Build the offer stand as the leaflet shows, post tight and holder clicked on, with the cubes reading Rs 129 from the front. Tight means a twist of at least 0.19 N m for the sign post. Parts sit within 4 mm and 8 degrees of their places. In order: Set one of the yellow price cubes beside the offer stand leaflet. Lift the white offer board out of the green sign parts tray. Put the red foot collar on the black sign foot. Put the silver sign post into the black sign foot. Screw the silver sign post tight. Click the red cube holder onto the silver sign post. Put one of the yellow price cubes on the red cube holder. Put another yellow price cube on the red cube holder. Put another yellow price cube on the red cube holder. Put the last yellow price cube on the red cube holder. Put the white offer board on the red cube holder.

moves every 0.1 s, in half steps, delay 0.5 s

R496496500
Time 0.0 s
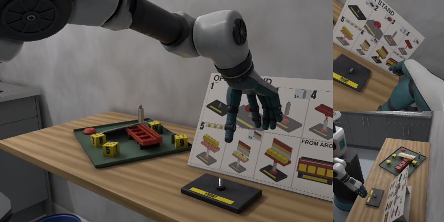C514 R538554418500600500572500570096t515488623i521606624m504606625r487607622l472604602e457487354

hold
Ri501500500r500489501l500498501
Ri502500500m501500500r500458494l502476507
Ri502500500m502500500r502437467l506446496
Rm502500500r503450448l507440468
Rl505462455
Rl501489465
Rl500500486
Rr500501495l500501494
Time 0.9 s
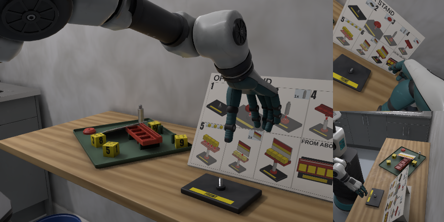C514 R538554418500600500572500570096t515488623i523605624m505606625r487576620l473588608e457487354

B500502504
B500506514
B500511527
B500517541
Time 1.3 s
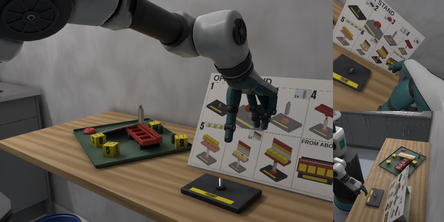C514 R538554418500600500572500570096t515488623i523606624m506606625r490539571l478538564e457487354

B500523554
B500528565
B499531572
B499532576
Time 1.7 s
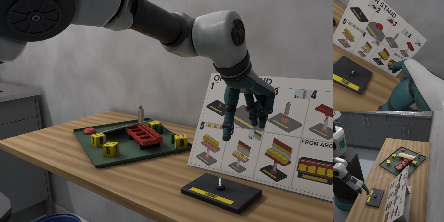C514 R537554423500600500570500572096t515488623i523606624m506606625r490540566l479539560e458487356

B499534580
B499533578
B499532575
B499529569
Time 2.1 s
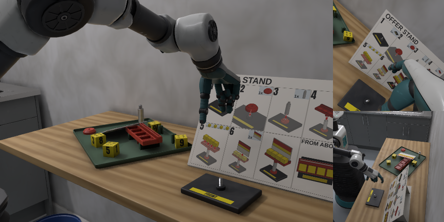C514 R525554459500600500558500582096t515488623i523606624m506606625r490540566l479539560e458487378

B499526561
B499521550
B500516538
B500510523
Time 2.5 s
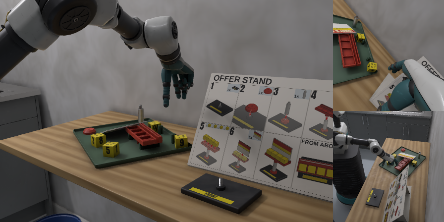C514 R500554503500600500538500593096t515488623i523606624m506606625r490540566l479539560e453487408

B500504510
hold
hold
hold
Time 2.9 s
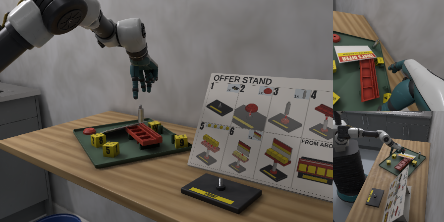C514 R476554531500600500522500598096t515488623i523606624m506606625r490540566l479539560e444488432

hold
hold
hold
hold
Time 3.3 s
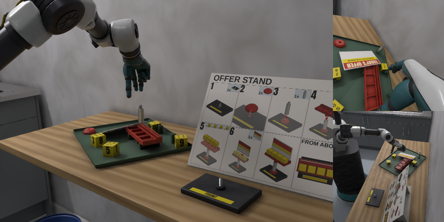C514 R472554536500600500519500598096t515488623i523606624m506606625r490540566l479539560e441488437

hold
R496492497
R496478497e500486500
R496462495e496466500
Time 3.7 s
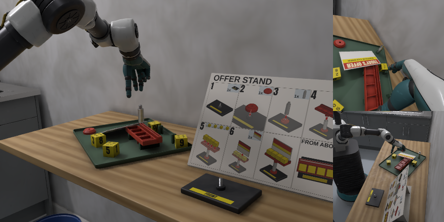C514 R471554536500600500519500598096t515488623i523606624m506606625r490540566l479539560e441487437

R496446495502500499500e493448503
R496440495e488440508
R496440497e487440511
R497442499e487442511
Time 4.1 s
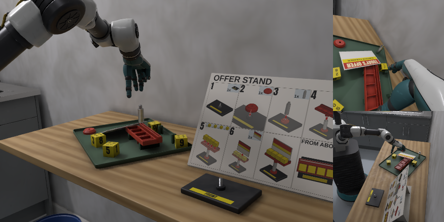C514 R471554536500600500519500598096t515488623i523606624m506606625r490540566l479539560e441487437

R497450499e492448511
R497454499e494450510
R497452499e493450508
R497450499e493450508
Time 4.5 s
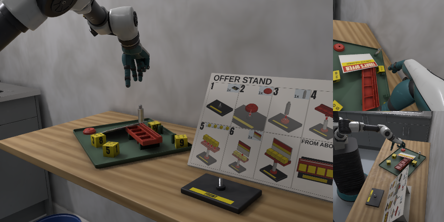C514 R471544535500600501519499598096t515488623i523606624m506606625r490540566l479539560e439479437

R497450499e495452507
R496454497e496454506
R497456499e497454508
R497454499e497454508
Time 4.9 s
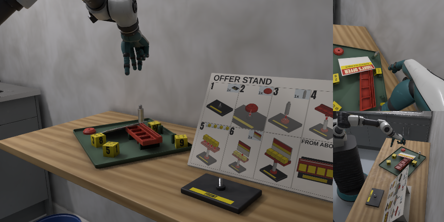C514 R471534535500600501519499598096t515488623i523606624m506606625r490540566l479539560e436467439

R497454499e497454508
R497460499e501456506
R496474497e503468505
hold
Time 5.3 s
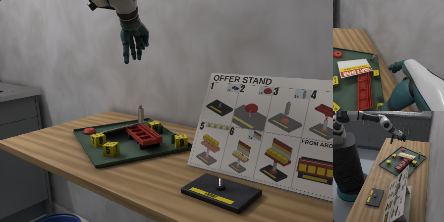C514 R471526535500600501519499598096t515488623i523606624m506606625r490540566l479539560e435457441

R496498497
R497498499500500500500
hold
hold
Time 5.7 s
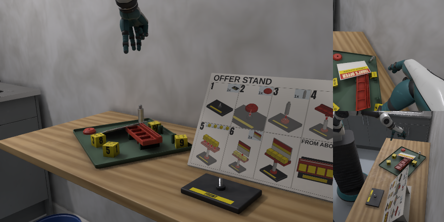C514 R471518536500600501519499598096t515488623i523606624m506606625r490540566l479539560e434448442

hold
R497494495
R501496493
R506498490498502501500
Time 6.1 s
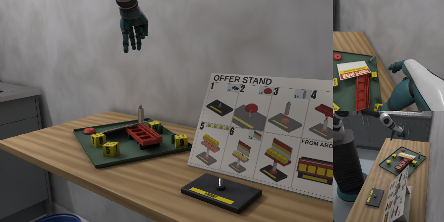C514 R471518536500600500519500598096t515488623i523606624m506606625r490540566l479539560e434446442

R513502485498504501500
R521504479498508501500
R527506474501508502500
R535508470501510502500
R537514467499512503500
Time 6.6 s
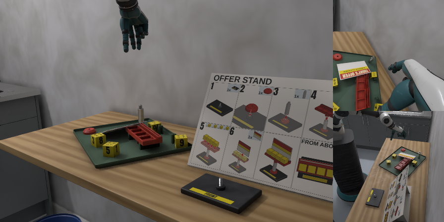C514 R471518536500600500519500598096t515488623i523606624m506606625r490540566l479539560e434446442

R540518463499514503500
R543522460499514503500
R546528458499516503500
R548534457500518504500
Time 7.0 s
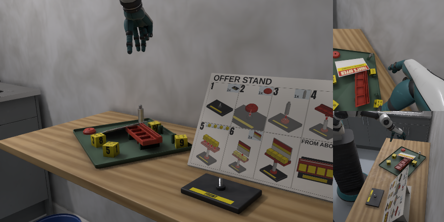C514 R476519532499600499523501597096t515488623i523606624m506606625r490540566l479539560e438449439

R548540457500522504500
R546544458502522504500
R544550461501524502500
R539554466503526501500
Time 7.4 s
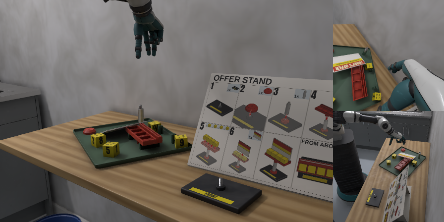C514 R484523526497600499531502595096t515488623i523606624m506606625r490540566l479539560e444456432

R536558469503528501500
R531562476505528502500
R526562481507528501500
R521564488509530500500
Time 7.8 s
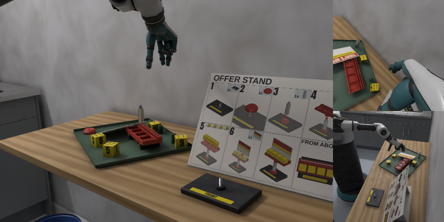C514 R494531518493600500544503590096t515488623i523606624m506606625r490540566l479539560e451469423

R513564494509532500500e499614489
R506560499509532500500e492604497
R499556507511532499500
R494552512513530498500
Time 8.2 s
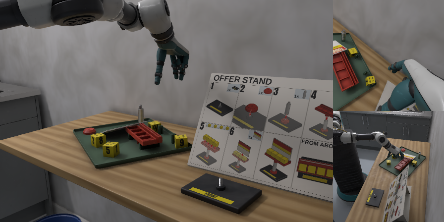C514 R501542512492600504559501581096t515488623i523606624m506606625r490540566l479539560e456488417

R488550517515530499500
R485542520515530499500
R481536525515532499500
R477530526515530499500
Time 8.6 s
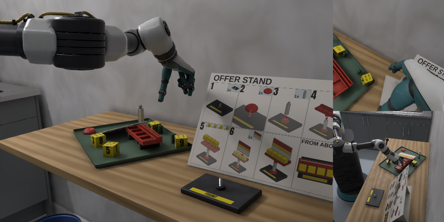C514 R505555511493599511574498567096t515488623i523606624m506606625r490540566l479539560e457509414

R474524528515528499500
R471518527517526499500
R471514527515526499500
R470510525515524499500
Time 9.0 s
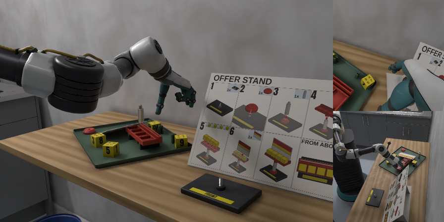C514 R504565515496597522586492550096t515488623i523606624m506606625r490540566l479539560e453528417

R472506525513520500500
R475502521513518498500
R477500517511516499500
R480498514509514500500
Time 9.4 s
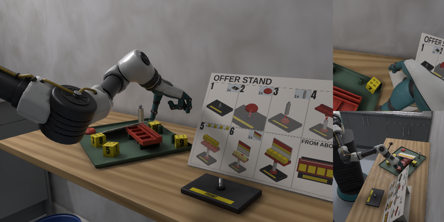C514 R500570521501595532594488532096t515488623i523606624m506606625r490540566l479539560e445544423

R484496512506510499500
R486496509506506499500
hold
hold
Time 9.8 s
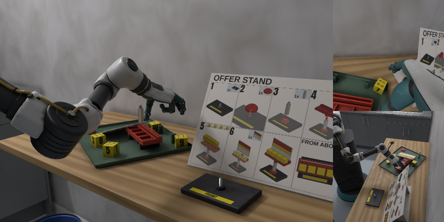C514 R495572526507591540597485517096t515488623i523606624m506606625r490540566l479539560e438554429

hold
hold
hold
R496494500
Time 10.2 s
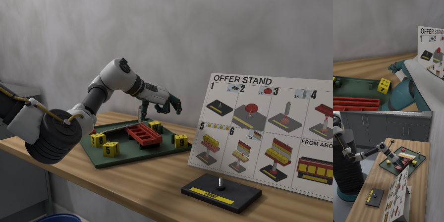C514 R492572528510589544598485509096t515488623i523606624m506606625r490540566l479539560e434558433

hold
R496494500
R496496500500502500500
hold
R497496499
Rt500504501i500494501m500495500
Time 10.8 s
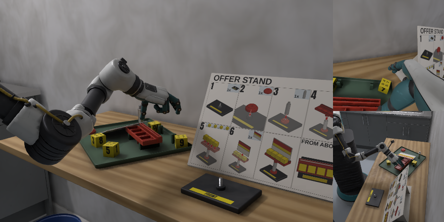C514 R492572528510589545598484509096t515488623i523606624m506606625r490540566l479539560e434558432

R506502499t500512501i500485501m500488500
R514510502i500486501m500488500
R534526506t500513500i501489500m500488500
R553540510t500512500i501490500m500488500
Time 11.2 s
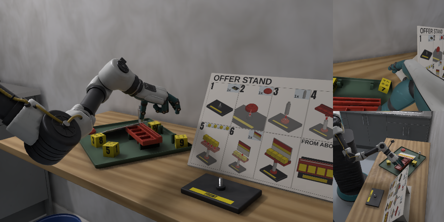C514 R492572528510589545598485508096t515488623i523606624m506606625r490540566l479539560e433559433

R566552513t500506500i500496500m500490500
R568552512t500506500i500496500m500495500
R551542509t500504500m500499500
R533524504501500497500t500514499i499493499m500496499r500500498l500501498
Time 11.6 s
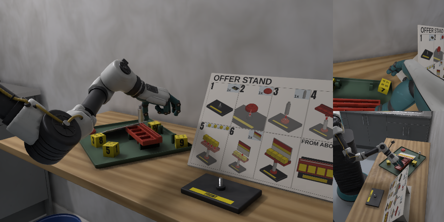C514 R494573529510589545598485508078t515499624i523591626m506594625r490540566l479539560e433558433

R514510502t500503500i500498500m500498500r500500499l500501500
Rt500498500i500501500m500499500r500500501
Rr500500501
R497496499500500500500
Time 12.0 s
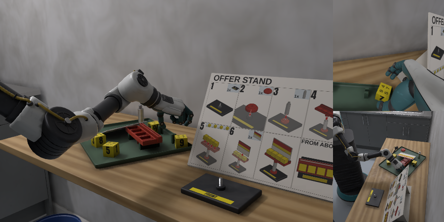C514 R506584531510589545599485508060t515509624i524584626m506584625r490540566l479539560e432558439

hold
hold
R497502499
R497510499
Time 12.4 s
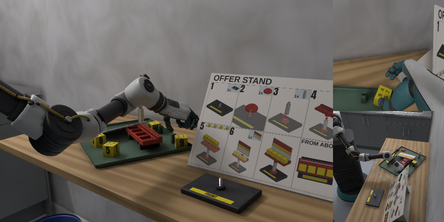C514 R510586532511589545598484508053t515513624i524581625m506582625r490540566l478539560e432557443

R497524499
R497532499
R497538499
R496536497500502500500
R496526497
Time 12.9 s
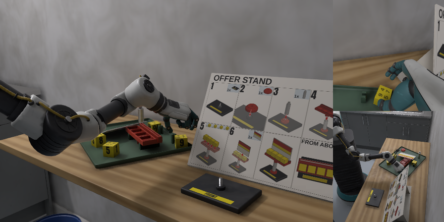C514 R510587532510589545598484508056t515511624i524582625m506582625r490540566l478540560e432557443

R497514499
hold
hold
hold
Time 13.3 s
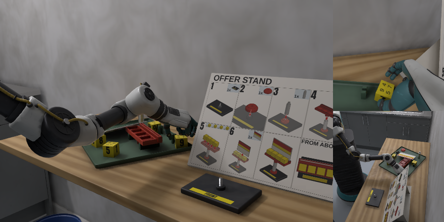C514 R510594532510589545598484508056t515511624i524582625m506582625r490540566l478540560e430559444

Rt500506500i500495500m500495500
hold
Ri500495500m500495500
Rt500504500i500495500m500495500
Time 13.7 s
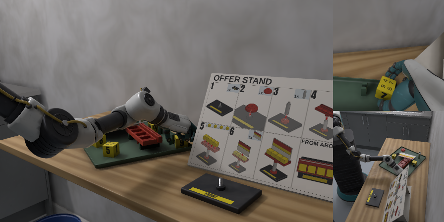C514 R509597532511589545599485508056t515511624i524582625m506582625r490540566l478540560e429560445

Rt500504500i500495500m500495500
Ri500495500m500495500
Rt500504500i500495500m500495500
Rt500499500i500499500m501500500
Rt500505499i500498499m500499499r500500499l501500499
Rt501511498i499495499m500496499r500500497l501500497
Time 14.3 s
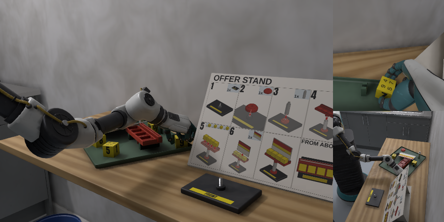C514 R509597532511589545599485508043t515517624i524576625m506576625r490540566l478540560e429560445

Rt501515497i499493499m500494498
Rr500500497l500500497
Rt501514497i499492498m500493498r500500497l500500498
R498492496r500500497l500500498
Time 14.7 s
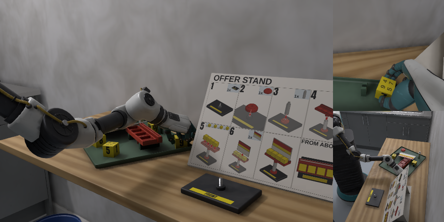C514 R510597532511589545599485508039t515518624i524572626m506572625r490540566l478540560e429560445

R497484495r500500497l501501498
R492474484500504500500r500500497l501501498
R486466467500510500500
R478468440500518500500r500501498l500500498
R468472414501526502500
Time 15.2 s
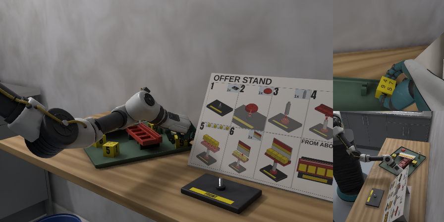C514 R509597532511589545599485508036t515521624i524572625m507571625r490540562l479540556e429560445

R461484395499532503500
R457492387499534503500t501515497i500493499r499501499l500501499
R462502396497532504500
R468508415500526504500
